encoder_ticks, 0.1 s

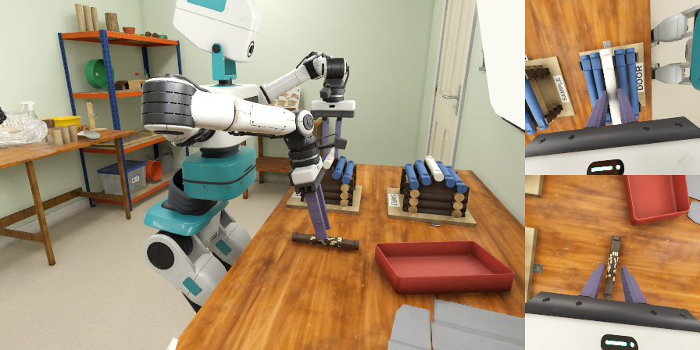R joints 124 64 -126 129 -95 71 -115, 414 -271 42, 25 0 -97, -3 -100 0, 40. L joints 120 22 -101 102 117 -86 -16, 399 52 151, 0 0 -100, -100 3 0, 23. Torso joints 214. Base. Camera 489 -1011 404, -28 92 -29, 96 28 -2
3459,2777,616,3512,966,2851,734,40,3413,2297,898,3203,3381,1074,1866,23,214,0,0,2048

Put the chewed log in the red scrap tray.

3382,2781,653,3505,919,2845,744,18,3404,2299,891,3212,3371,1085,1870,17,215,0,0,2048
